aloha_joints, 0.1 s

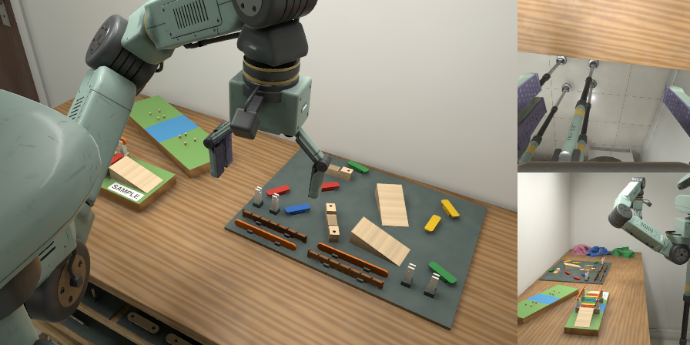R joints -14 118 49 109 46 113 64, 414 -253 324, 0 0 -100, 0 -100 0, 120. Torso joints 618. Base. Camera -34 -425 693, 74 30 -60, 39 -92 2
[-0.236, 2.054, 0.850, 1.909, 0.811, 1.978, 1.118, 1.00, 0.618, 0.000, 0.000, 0.000]

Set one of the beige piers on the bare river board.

[-0.233, 2.058, 0.850, 1.909, 0.809, 1.977, 1.114, 1.00, 0.618, 0.029, 0.018, -0.016]
